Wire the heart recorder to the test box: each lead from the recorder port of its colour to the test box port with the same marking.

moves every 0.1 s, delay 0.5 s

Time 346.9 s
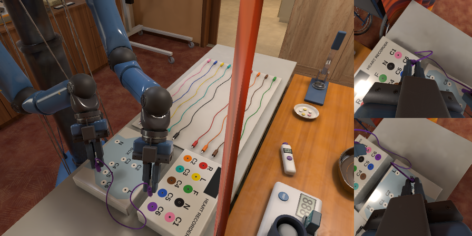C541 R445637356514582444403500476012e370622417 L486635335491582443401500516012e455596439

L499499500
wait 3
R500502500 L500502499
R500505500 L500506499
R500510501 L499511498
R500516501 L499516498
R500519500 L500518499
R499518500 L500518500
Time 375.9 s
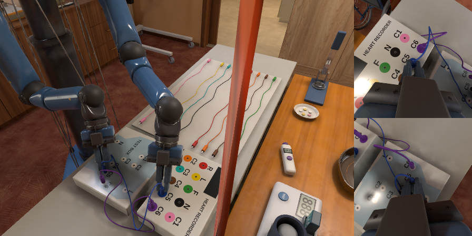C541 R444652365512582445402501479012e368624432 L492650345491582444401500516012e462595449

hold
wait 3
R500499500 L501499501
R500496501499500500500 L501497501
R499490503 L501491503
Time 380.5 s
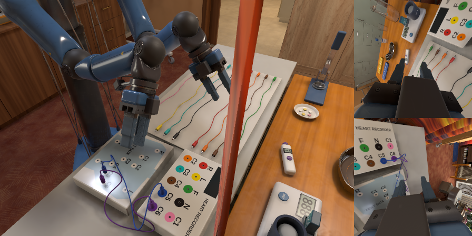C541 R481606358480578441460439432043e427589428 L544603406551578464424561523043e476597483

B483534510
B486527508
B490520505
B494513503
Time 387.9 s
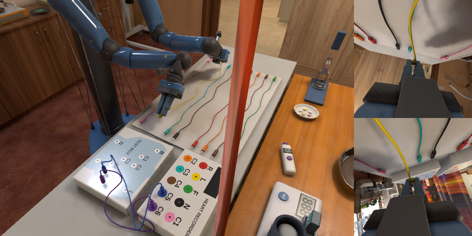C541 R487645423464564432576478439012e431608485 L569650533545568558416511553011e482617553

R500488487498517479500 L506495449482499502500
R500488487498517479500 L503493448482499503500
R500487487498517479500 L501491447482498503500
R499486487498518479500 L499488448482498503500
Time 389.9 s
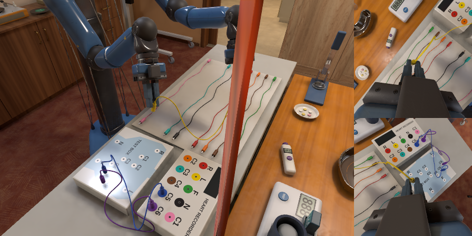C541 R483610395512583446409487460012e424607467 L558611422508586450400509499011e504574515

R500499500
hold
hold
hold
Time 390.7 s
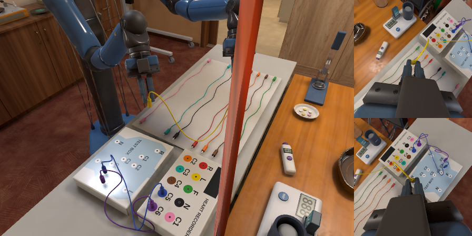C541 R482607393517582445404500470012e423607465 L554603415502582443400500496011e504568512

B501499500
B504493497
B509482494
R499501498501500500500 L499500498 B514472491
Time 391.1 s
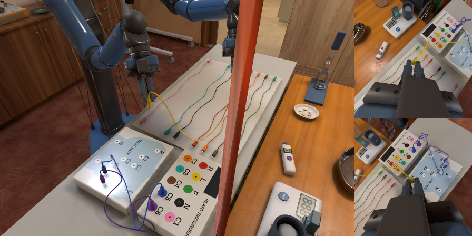C541 R482607393517582445404500470012e423607465 L554603415502582443400500496011e504568512

B519463487
B523456484
B525451483
B526449483
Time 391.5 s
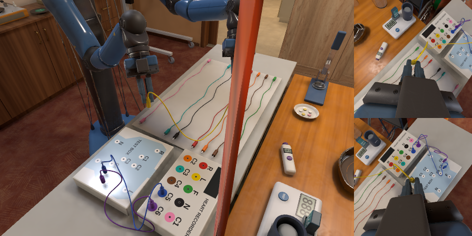C541 R479606388516581444404499472012e421607461 L551603410501581442400500497011e503568507

B526449482
B525450483
B523454484
B520460486
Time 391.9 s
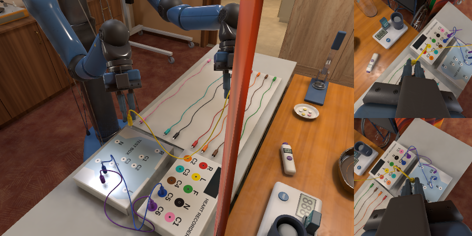C541 R464607361513582444403500476012e411607440 L537604379499582443400500502011e495568483

B517467488
B512476491
B507486495
hold
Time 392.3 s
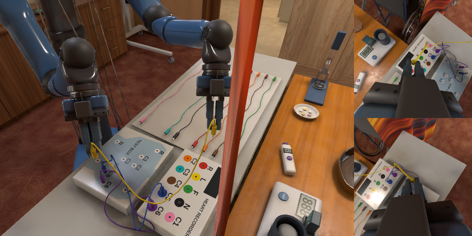C541 R449607338511582444402500481012e398607416 L523603353496582443400500507011e484568454

hold
hold
hold
hold
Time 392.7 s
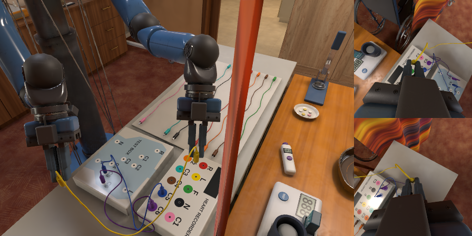C541 R439607323509582444401500483012e391607404 L514604336495582443400500509011e478568439

hold
hold
hold
hold
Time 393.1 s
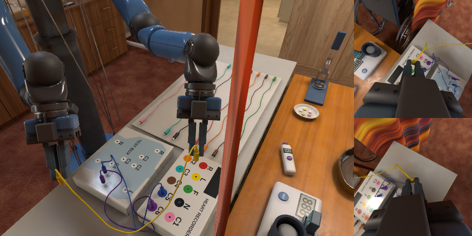C541 R440606325509582443401499483012e391607404 L515603338494582443400500509011e478568440

hold
R501502499 L499502501
R503507497 L497508502
R510519495 L493520507
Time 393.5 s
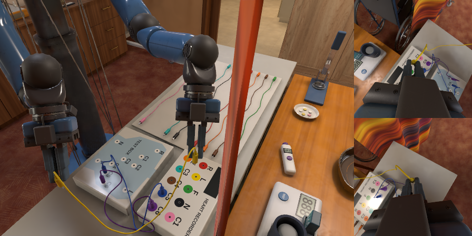C541 R439607324509582444401500484012e391607404 L514603337495582443400500509011e478568439

R518530494 L491532513
R523534500 L492536518
R526532508 L496533521
R527523521 L503524523
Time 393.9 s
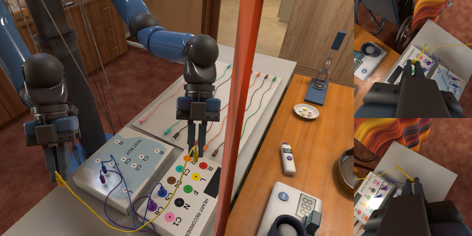C541 R441609324509582443401500484012e391607404 L513606338495582443400500509011e478569440

R525514532500500499500 L509514524
R523509537 L512509523
R521509537 L512509522
R516512530 L510513518
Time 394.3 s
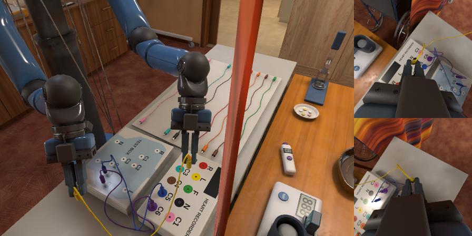C541 R451623325509582444401499484012e392608407 L511621346495582443400500509011e474584447

R511517522 L507517513
R506519511 L504519507
R502519504 L501518502
R499513501 L500513500
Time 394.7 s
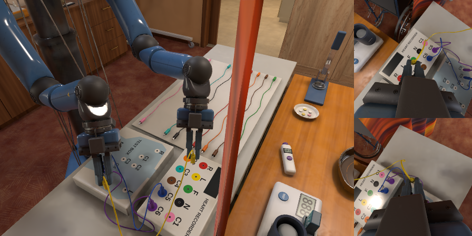C541 R460627339509582443401500484012e395610415 L515625355495582443400500509011e475592454

R499506500 L499506500
hold
hold
hold
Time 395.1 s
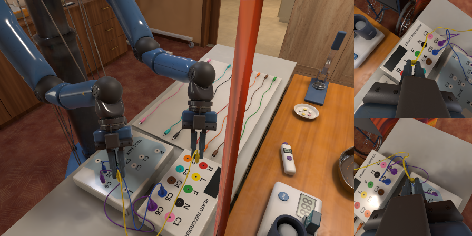C541 R464636345509582444401500484012e394612418 L517634359494582443400500509011e475595457

hold
hold
hold
hold
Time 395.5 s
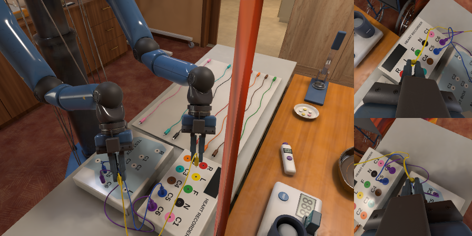C541 R463637345509582444401500484012e393612419 L517635359495582443400500509011e475595457

L500499499
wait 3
R500502500 L500502500
R501505500 L500505500
R501511500 L500511499
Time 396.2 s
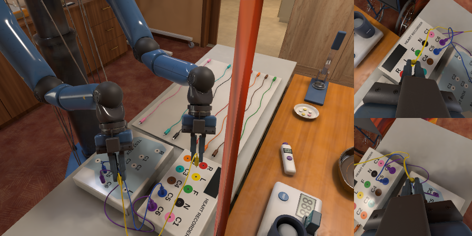C541 R463637345509582444401500484012e393612419 L517634358495582443400500509011e475595457

R501516501 L500516499
R500517501 L500517499
R500516500 L500515500
R500513500 L500509500
R500509501 L500504501
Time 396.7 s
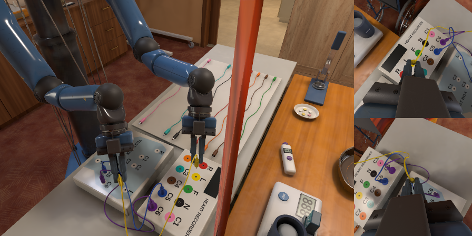C541 R464640345509582444401500484012e393612419 L517637358495582443400500509011e475595457

R503505503
R506502506
R508500507 L500500500
R509499507
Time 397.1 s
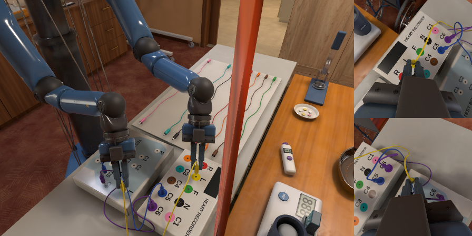C541 R464647345509582444401500484012e392613420 L518644358495582443400500509011e475595457

R509499508
R509500508
R508499507 L499500500
R506499507
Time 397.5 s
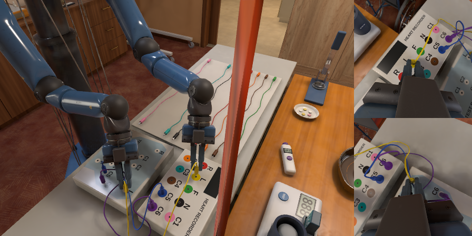C541 R466648347509582443401500484012e393613420 L518644358495582443400500509011e475595457

R500499504
R494498500
R490498498 L500500500
R488498497
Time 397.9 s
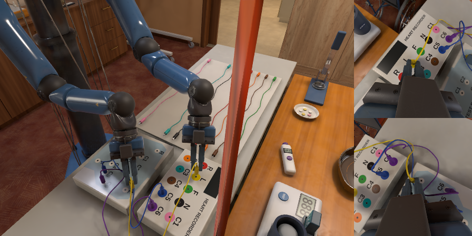C541 R471648350509582443401500484012e395612421 L517644358495582443400500509011e475595457

R488498497
R489497498
R492498498
R495499499
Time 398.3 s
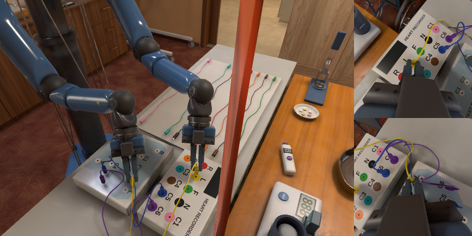C541 R468648350510582444401500484012e394613422 L518644358494582443400500509011e475595457

hold
hold
R500500500
hold
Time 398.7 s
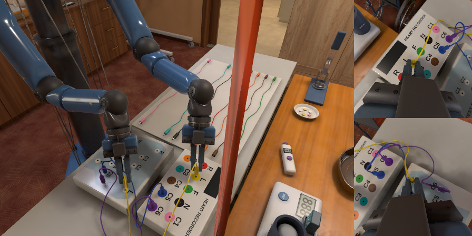C541 R464647349510582444401500484012e391614422 L518644358495582443400500509011e475595457

hold
L500500501
R499501501 L500501502
R499504501 L500503502
R499506501 L500506502
R500507501 L500508501
R500507500 L500508500
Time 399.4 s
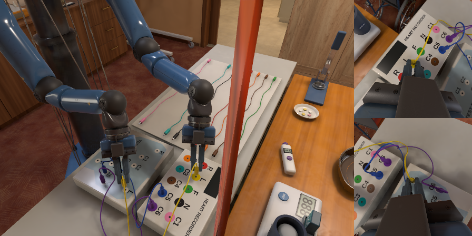C541 R464647349509582444401500484012e390614422 L518644358495582443400500509011e475595457

R500509500500500500500 L500507500
R500510500 L500506500501500500500
hold
hold
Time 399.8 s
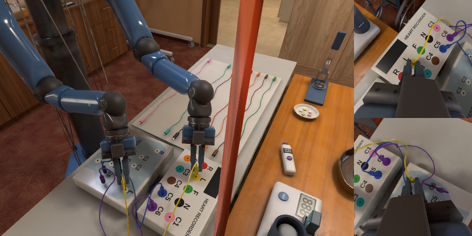C541 R463649349509582443401500484012e390615422 L518646359494582443400500509011e475595458

hold
hold
R500506499
R500501499
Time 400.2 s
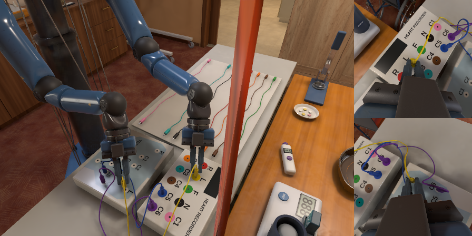C541 R463649350510580441401500484012e390615423 L517648359495581442400501509012e475595458

R500495499502500501500
R500490500
R500490500
R501495500
hold
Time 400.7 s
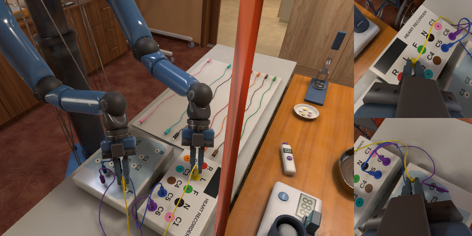C541 R463649350510581442401500484012e390615423 L518648359495582442400500509012e475595458

R500500500
hold
hold
hold
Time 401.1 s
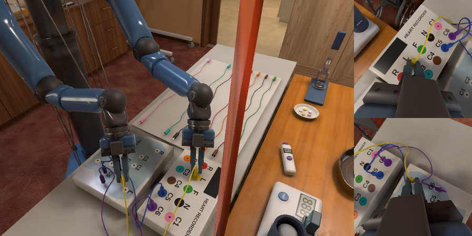C541 R464645349509582443401500484012e391614422 L518648359495582442400500509012e475595458

hold
hold
R500500499
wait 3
R500503500
R500505500
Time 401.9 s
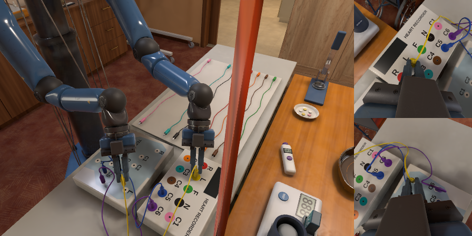C541 R463645349509582443401500484012e391614422 L518648359495582442400500509012e475595458

R500508500
R501509500
R501509500
R500508500
R500508501
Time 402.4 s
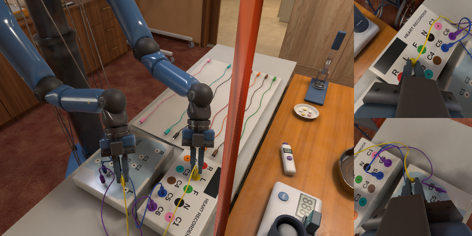C541 R463647349509582443401500484012e390614422 L518648359495582443400500509012e475595458

R500507501
hold
hold
R500508501 L500506500
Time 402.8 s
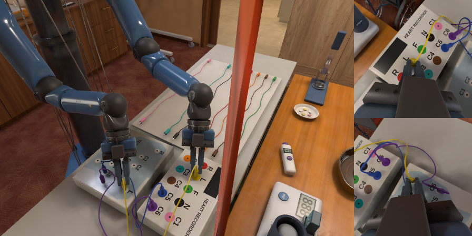C541 R463650349509581442401500484012e390615422 L518648359495582442400500509012e475595457

R500512501 L500511500
R500516501 L500515500
R500520501 L500518500
R500520500 L500516500
R500520501 L500518501
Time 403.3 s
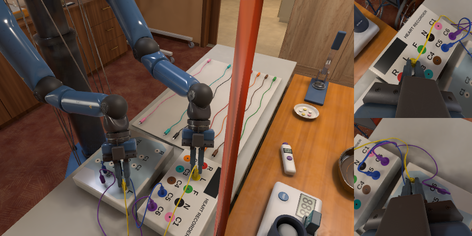C541 R463651349509581442401500484012e390615423 L518648359495582442400500509012e475595457

L500519501
R500519501 L500518500
R500515500 L500514500
R500510500 L500509500
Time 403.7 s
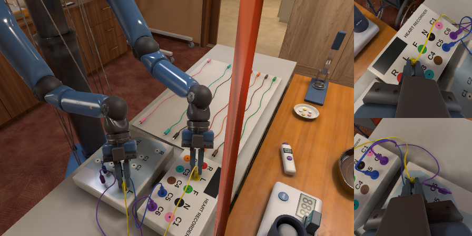C541 R463652349510579440401501484012e390615423 L517650359495580441400501509012e475595457

R500505500 L500505500
R500502500 L500501501
R500500501 L500499501
R500498501 L500497501
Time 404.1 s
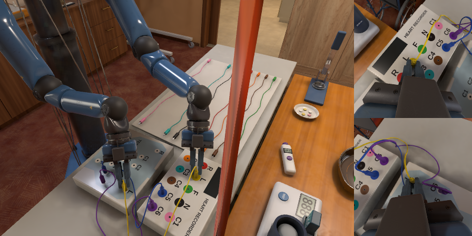C541 R463652349510579440401500484012e390615423 L517650359495580440400501509012e475595457

hold
hold
L500497501
L499499501
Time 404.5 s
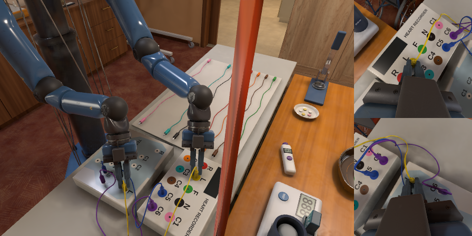C541 R463652349509581442401500484012e390615423 L518650358495581442400500509012e475596458

hold
hold
hold
hold
hold
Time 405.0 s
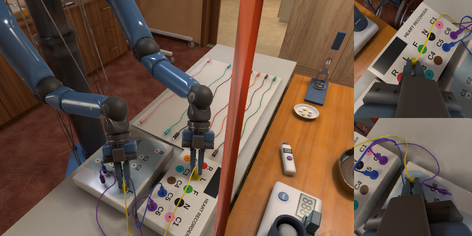C541 R463652349509582443401499484012e390615422 L518650358495582443400500509012e475595457

hold
hold
R500498501500500499510 L500499501500500500510
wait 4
R499499501 L500498500
R499497501 L500495501
R498490504 L500488504
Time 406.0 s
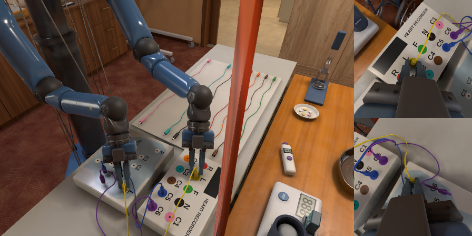C541 R464652349509582443401500484022e390615422 L518650359495582443400500509022e475595457

R498480509500500500521 L500479509500500500521
R499473510500499502500 L500472512501501499500
R500470508501497504500 L500468512501502498500
R505473498502493509500 L499471507503504495500
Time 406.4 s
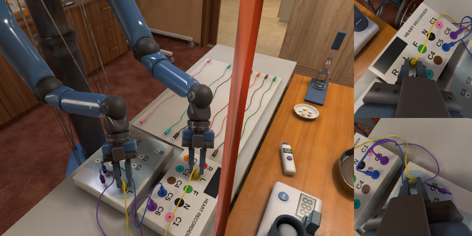C541 R463651349509582443401500484022e390615423 L518648359495582443400500509022e475596458

R510480485502488514500 L498477501506507492500
R513485476503485518500 L497481496507509490500
R512486473504484520500 L496482494508509489500
R510483472505483520500 L495482494508509488500
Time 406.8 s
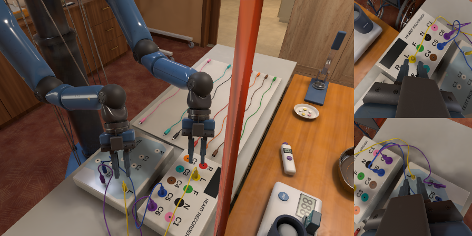C541 R463640353509582444402498482031e391614423 L518637363496582444401502511039e474599460

R508480474506482519500 L495480495508509488500
R504476475507482519500 L495478496508509489500
R502474476508482518500 L496477496508508489500
R499472477509482517500 L496477497508507489500
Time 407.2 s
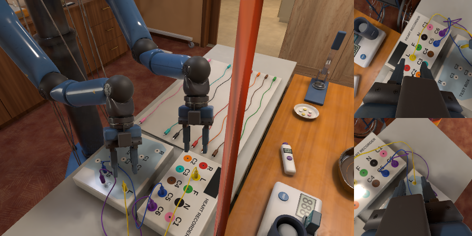C541 R468633344498586448412475461043e403604414 L516628363502588452404514523043e473595456

R496470478510481517500 L495476497508507490500
R493468480510481517500 L494475498508507490500
R491466482511481516500 L493475499508507490500
R490468486511483514500 L494475499507505491500
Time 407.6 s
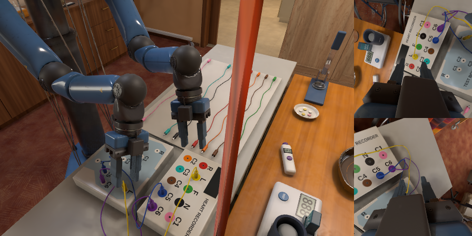C541 R470623332486589456436458436043e414587402 L515618361512592462412527538043e471589449

R489471488510485512500 L495477500506504493500
R491479492507489508500 L496484500505503495500
R495488496504495504500 L498492500503502497500
R499496499501498502500 L500498500
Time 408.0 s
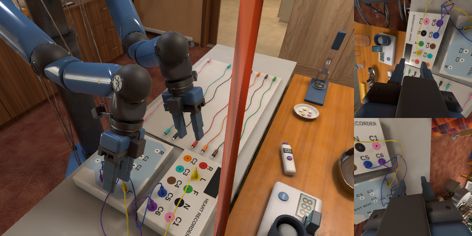C541 R467607322473590466473459413043e420567392 L512606359524593473423536552043e468584443

R500498500 L500499500
R500500501500500500500
hold
hold
